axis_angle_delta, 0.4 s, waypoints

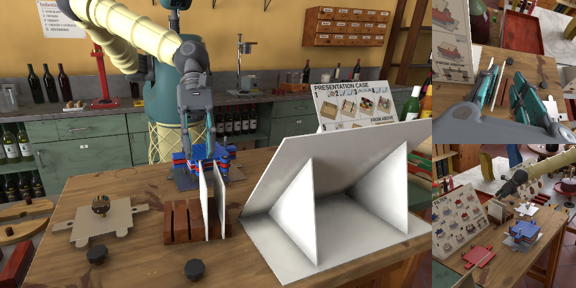R 997 -40 193, 65 -5 -76, -6 -100 1, 33. Base. Camera 1468 -116 388, -91 22 -36, 23 97 0

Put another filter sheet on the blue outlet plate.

position: 0.4 0.3 -0.1; rotation: 0.24 -0.64 -0.73 1.2
base: 0.0 0.0 0.0
